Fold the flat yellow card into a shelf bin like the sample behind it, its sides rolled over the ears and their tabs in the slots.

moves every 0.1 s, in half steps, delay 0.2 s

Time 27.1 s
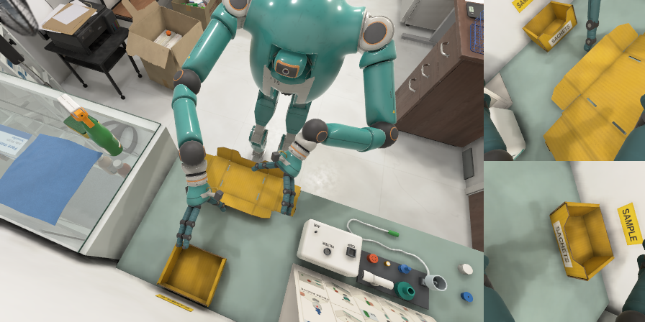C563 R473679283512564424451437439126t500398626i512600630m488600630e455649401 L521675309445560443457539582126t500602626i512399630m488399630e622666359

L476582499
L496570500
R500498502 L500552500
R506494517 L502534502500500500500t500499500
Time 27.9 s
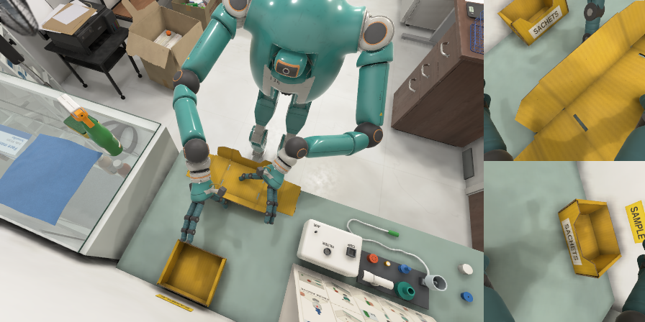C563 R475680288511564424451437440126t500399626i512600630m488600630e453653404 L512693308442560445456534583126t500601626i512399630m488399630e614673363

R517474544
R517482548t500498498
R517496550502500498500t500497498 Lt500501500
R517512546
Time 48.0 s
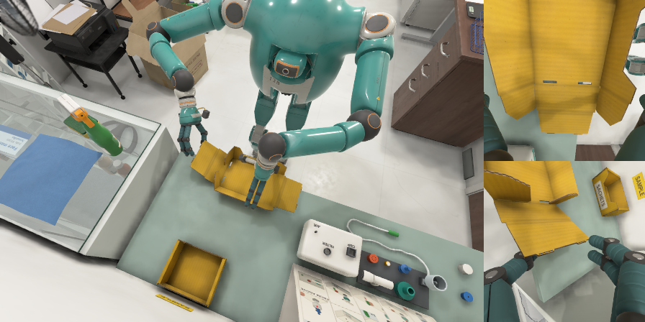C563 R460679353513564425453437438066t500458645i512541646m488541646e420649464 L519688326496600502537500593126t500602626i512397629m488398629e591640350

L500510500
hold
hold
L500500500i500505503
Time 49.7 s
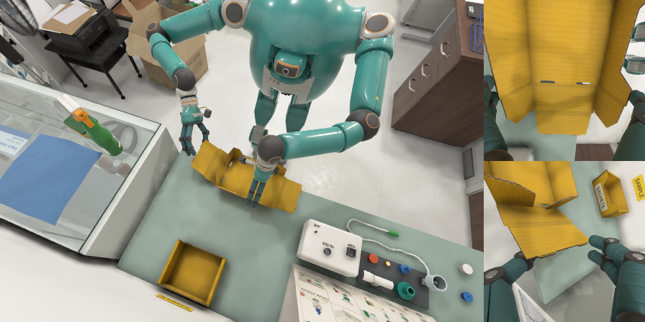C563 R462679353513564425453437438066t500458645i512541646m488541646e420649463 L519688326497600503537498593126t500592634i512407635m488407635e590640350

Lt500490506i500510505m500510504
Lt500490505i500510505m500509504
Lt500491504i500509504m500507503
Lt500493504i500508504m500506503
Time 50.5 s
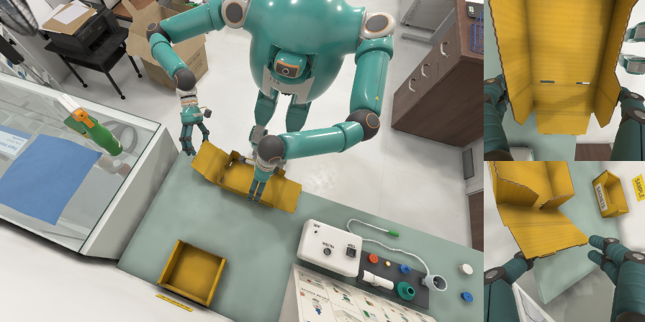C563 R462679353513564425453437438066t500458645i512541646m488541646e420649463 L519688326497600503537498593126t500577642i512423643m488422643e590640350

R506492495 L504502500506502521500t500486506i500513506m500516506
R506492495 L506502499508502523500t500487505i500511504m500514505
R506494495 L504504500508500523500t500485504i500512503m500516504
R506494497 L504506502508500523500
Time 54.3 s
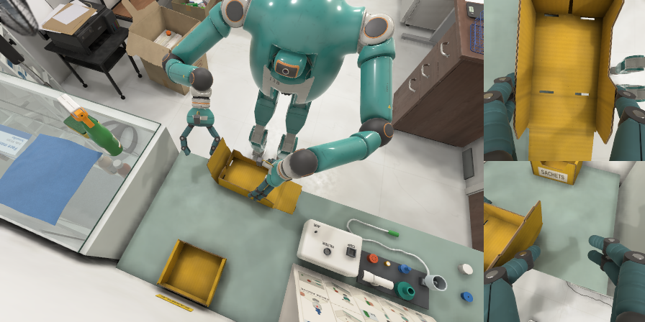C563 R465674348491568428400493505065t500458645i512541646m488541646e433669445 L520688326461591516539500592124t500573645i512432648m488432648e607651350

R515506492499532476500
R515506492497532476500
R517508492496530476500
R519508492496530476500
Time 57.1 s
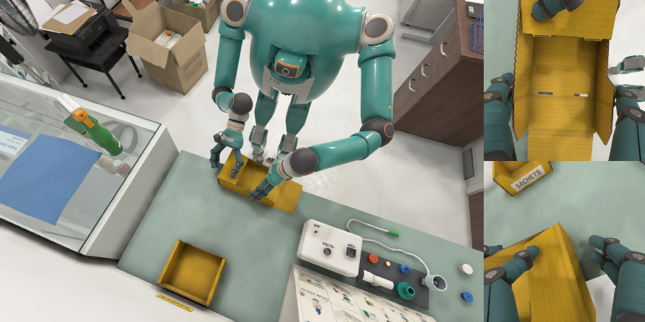C563 R485687336472569433423526559067t500457646i512541646m488541646e481695429 L520688327461591516539500592126t500579644i512425646m488424646e607651351

R499508492503490514500 Lt500499501
R500506498502496504500t500501500 Lm500501501
Lm500501501
hold
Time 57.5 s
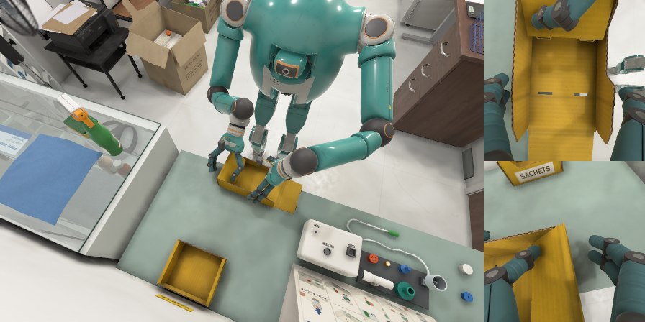C563 R485689333470568433414511550065t500459645i512541646m488541646e477693428 L520688327461591516539500592126t500583641i512419643m488418642e607651351

R500504498502498502500i500496500m500496500
R500506496502494504500i500495500m500495500
R500510496503490508500i500495500m500495500
R499512494505488510500i500495500m500495500
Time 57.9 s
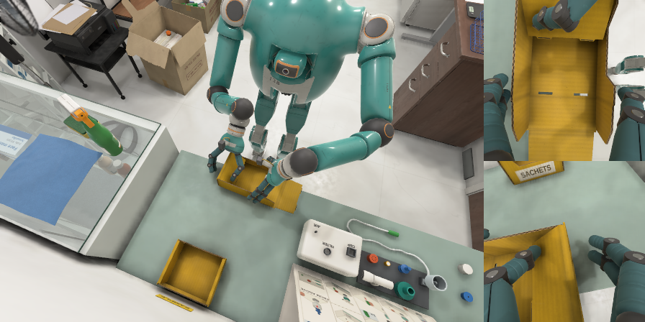C563 R485689333470568433414511549065t500459645i512541646m488541646e476693428 L520688327461591516539500592126t500582642i512419643m488418642e607651351

R499512494505490512500i500495500m500495500
R500508496505490510500i500495500m500495500 L500500500
R498508498503492508500i500495500m500495500
R496506498502494504500i500495500m500495500
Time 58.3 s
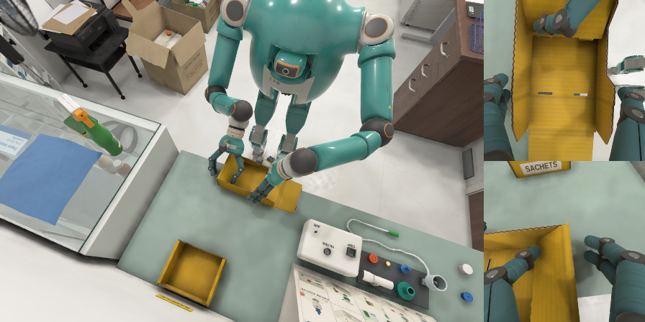C563 R485691332471568433410503543058t500459645i512534647m488534647e474692428 L520688327461591516539500592126t500582642i512419643m488418643e607651351

Ri500495500m500495500
R498502500502498502500i500495500m500495500
R498502500500498504500i500495500m500495500
R498504500500498504500i500495500m500495500
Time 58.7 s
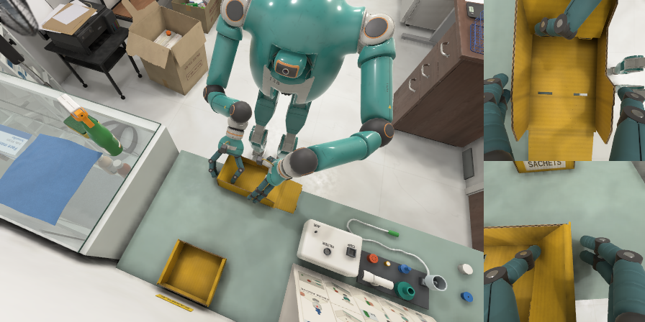C563 R484691332472568433408500538053t500459645i512529647m488529647e473692428 L520688327461591516539500592126t500582642i512419643m488418643e607651351

R496504500i500495500m500495500
R496504500502498502500i500495500m500495500
R496502500i500495500m500495500e488496501
R496502500500498502500i500495500m500495500
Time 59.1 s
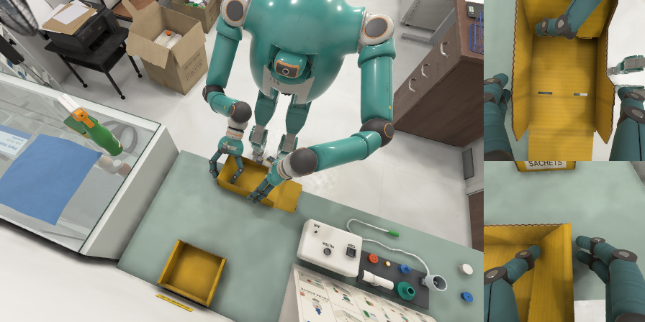C563 R484692332471568432407498537047t500459645i512523647m488523647e472692428 L520688327461591516539500592126t500582642i512419643m488418643e607651351

R496502500500498502500i500495500m500495500
R496502502500502500500i500499500m500495500
R498500502500506496500i500501500m500495500 Lm500501500
R498500500497510490500t500501500m500495500
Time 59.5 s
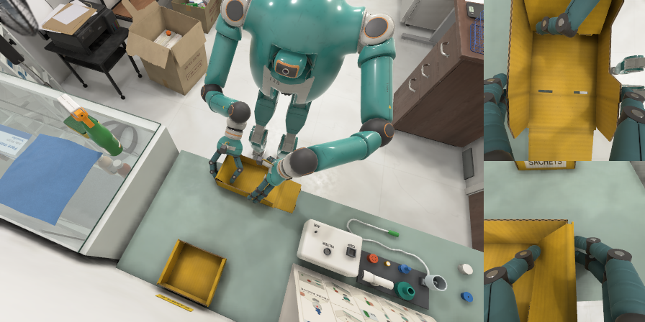C563 R483692332471568433407496536042t500458645i512518647m488517647e470691428 L520688327461591516539500592126t500582642i512419643m488418642e607651351

R496500500495512486500t500506500i500495499m500496499 Lt500500499
R496502500495514486500t500518498i500487496m500489495
R498500500495516486500t500528494i500480492m500482491
R498500500494516485500t500527493i500482492m500480490
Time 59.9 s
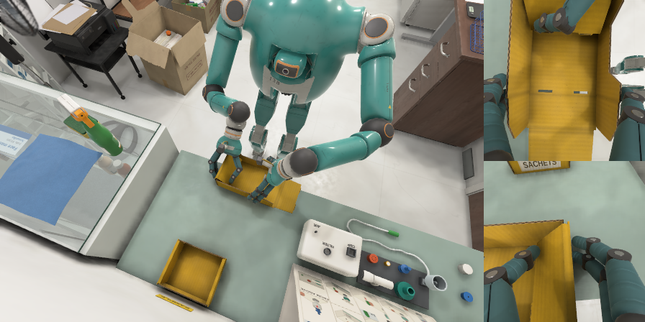C563 R482692332471568433409501541041t500458645i512518647m488514647e472692429 L520688327461591517539500592126t500582642i512419643m488419642e607651351

R498500500492514485500t500517495i500487496m500482493 Lt500500501
R500498500492514485500t500510497i500492499m500484495 Lt500499501i500503501m500502501
R500498500495514486500t500513496i500492498m500483494 Lt500496502i500506502m500504502
R500498500497510492500t500516495i500492497m500482492 Li500504502
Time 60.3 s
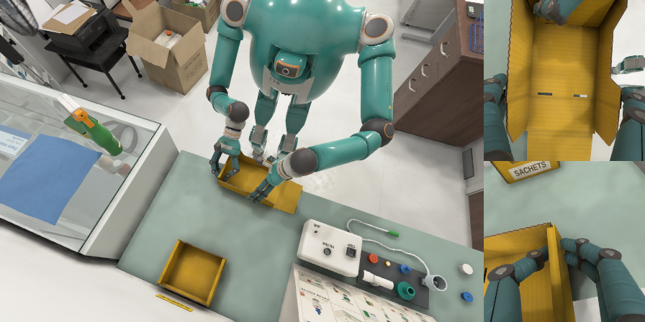C563 R482692332471568433415515551009t500477643i512501641m488505643e476694430 L520688327461591516539500592126t500583641i512419643m488418642e607651351

R500500500498504496500t500516494m500482491 Lt500498501
Rt500520492i500491497m500478489
Lm500503501
R500498500500498502500m500478489 Lt500501500i500501500m500502501
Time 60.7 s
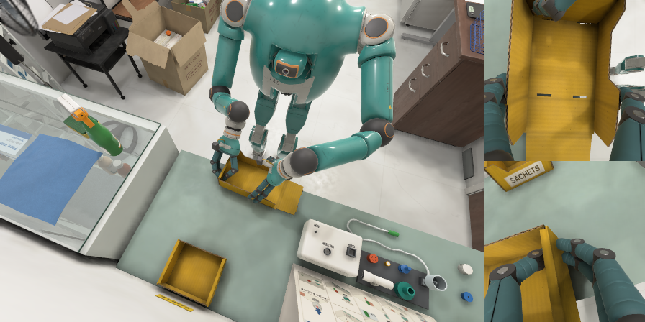C563 R482692333471568433420521556005t500478643i512497641m488502644e478695430 L520688327461591516539500592126t500581642i512422644m488419642e607651351

R502500500503490510500t500521492m500478488e482494498 Li500499500m500501501
R502502500506482517500
R502504500508478521500 Lm500501501
R502504500510478521500 Lt500499500i500501500
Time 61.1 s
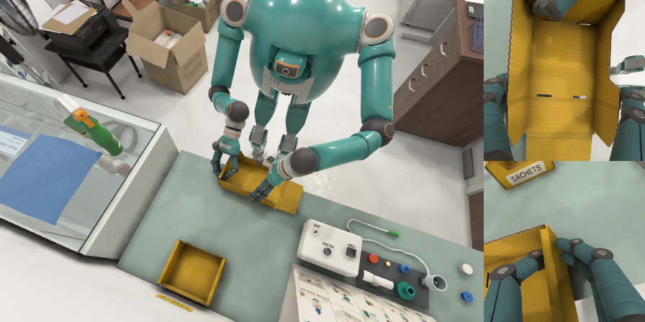C563 R482692333471568433419519555004t500477643i512496643m488501645e477694430 L520688327461591516539500592126t500583641i512422644m488419642e607651351

R502504500510480519500t500519492i500492496m500483490 Lm500501500
R500504500508484515500t500513495i500495498m500488494 Lt500499500
R502504502503490510500t500516494i500492496m500487493 Li500499500
Rt500519492i500489494m500486492
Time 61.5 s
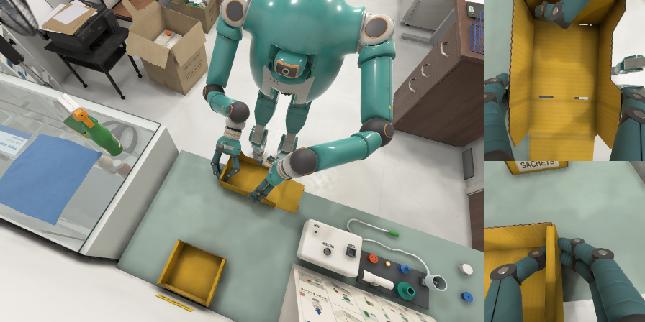C563 R482692332471568433409501540004t500477644i512498644m488498644e472692429 L520688327461591517539500592126t500583641i512422644m488419643e607651351

R500504500t500522491i500487493m500484491 Lt500499501i500497499m500499500
hold
Rt500517494i500489495m500487494 Lt500498501
R500500500t500506498i500496498m500496498 Lt500498501
R500492500t500499500i500501500m500501500 Li500500499
R502474504499504494500t500498500i500502500m500502500 Lt500498501
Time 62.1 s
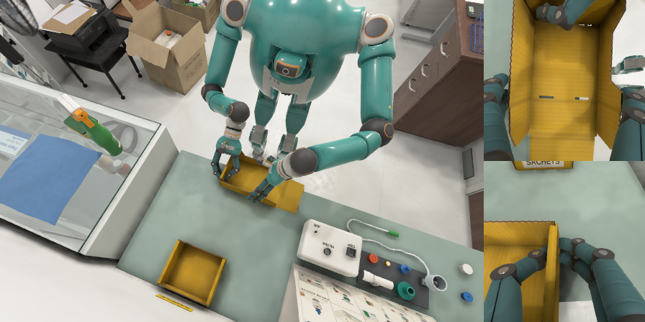C563 R482692332471568432407497537004t500477644i512499644m488497644e470692429 L520688327461591517539500592126t500584641i512419643m488418642e607651351

R503456512497510488500t500497500i500503500m500503500e506492483
R501440524492516485500t500497500i500504500m500504499e510492483 Lm500501500
R495434533492520483500t500486500i500521501m500521500e512496485 Lt500498501
R490462537495514486500t500481501i500522502m500528502e506502501
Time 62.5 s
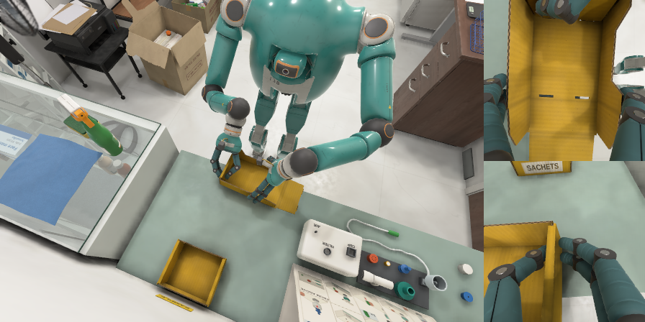C563 R483687334472568433408501539009t500474644i512501644m488501645e471691427 L520688327461591517539500592126t500583641i512419642m488418642e607651351

R486494536t500486501i500524502 Lt500499501
R488506523t500497501m500514501
Rt500505500 Lm500501501
Rt500507500i500504500m500503500
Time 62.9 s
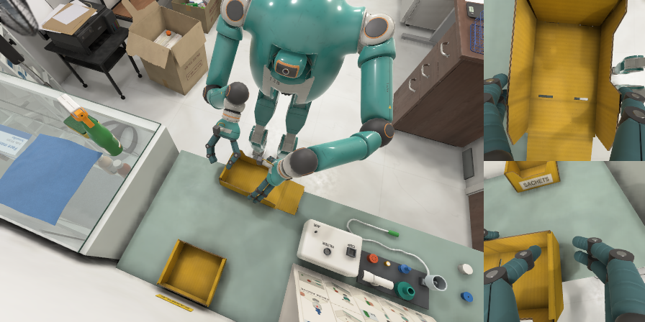C563 R481679341471568432413511548049t500457645i512522646m488524646e472692428 L520688327461591517539500592126t500582642i512419642m488418642e607651351

Rt500507500m500502500
R500500500t500507500
R502502504500502500500
R507506507500506500500 Lm500502501
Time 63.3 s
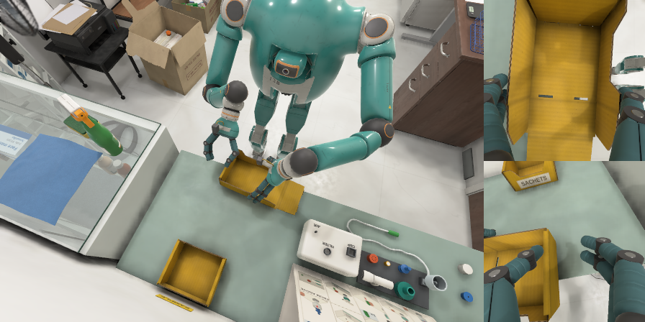C563 R481679342471568432413510548050t500463645i512530646m488530647e472692429 L520688327461591517539500592126t500582642i512419642m488418642e607651351

R507508507500506500500t500501500 Lt500499500
R504510504500504500500 Lt500500499
R500516502
R498524500
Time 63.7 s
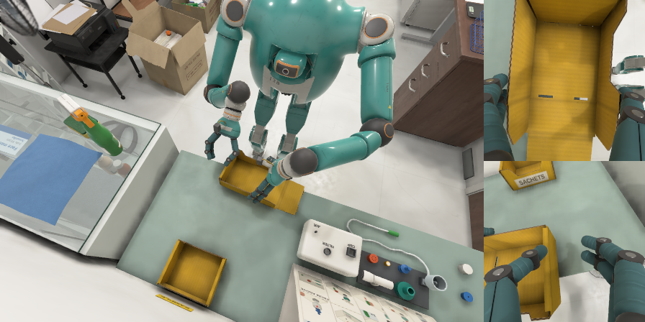C563 R482680343469568433414510550046t500468645i512531646m488531647e473693429 L520688327461591516539500592126t500582642i512419642m488418642e607651351

R498528502 Lm500502501
R496532502
R496534502 Lm500502501
R496534502
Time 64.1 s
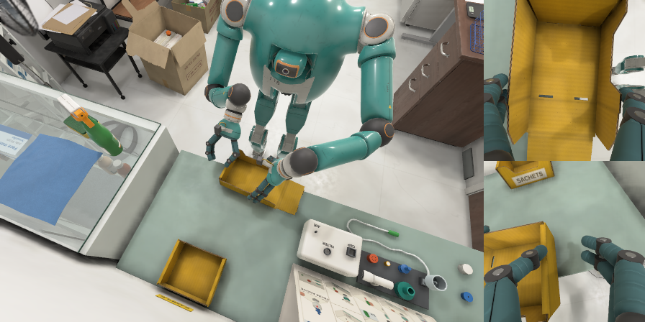C563 R482683343469567433415511551046t500468645i512531646m488531647e474694432 L520688327461591516539500592126t500582641i512419642m488418642e607651351

hold
Rt500503501
hold
hold
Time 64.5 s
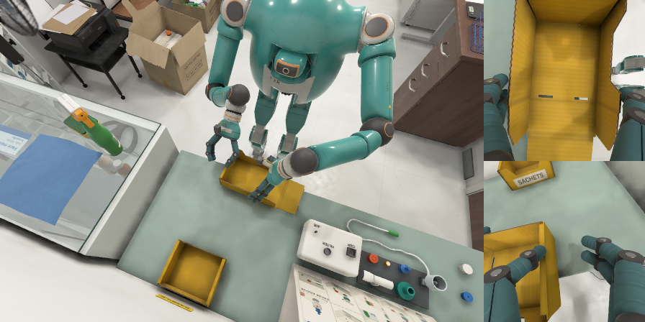C563 R482684343470566431415514550048t500466645i512531646m488531647e474695434 L520688327461591516539500592126t500582641i512419642m488419643e607651351

Rt500504501
R496530500 Lm500501500
R496536500
R494540501t500505501e491500507
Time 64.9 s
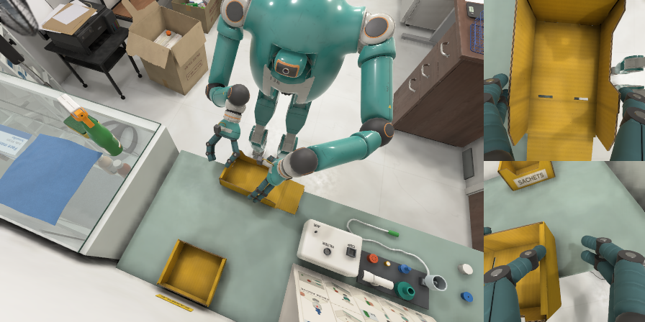C563 R482684344470566431415515550048t500466645i512531646m488531647e474695435 L520688327461591517539500592126t500582641i512419642m488419643e607651351

R494544503 Lm500499499
R494544503
Rt500505501 Lm500499500
R494544501
